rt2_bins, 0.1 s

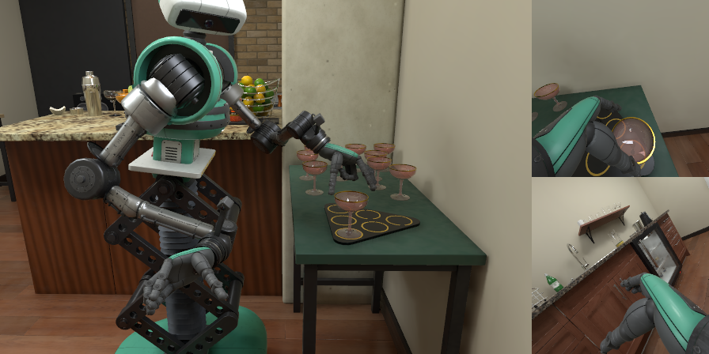R 119 -544 77, 31 -93 -20, -92 -34 17, 96, tips 15 -12 123, 21 106 124, 4 106 125, -13 107 122, -28 104 102. L 471 -123 132, 15 -48 -86, -97 -22 -4, 96, tips 15 12 123, 23 -102 126, 6 -107 125, -10 -40 65, -22 -39 57. Base. Camera 271 -1140 465, -3 96 -28, 100 3 -1

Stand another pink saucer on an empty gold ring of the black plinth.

0 128 128 128 128 128 128 0 128 128 128 128 128 128 128 128 128 128 128 128 128 128 128 134 143 131 128 128 130 0 128 128 128 128 128 128 128 128 128 128 128 128 129 128 129 128 128 128
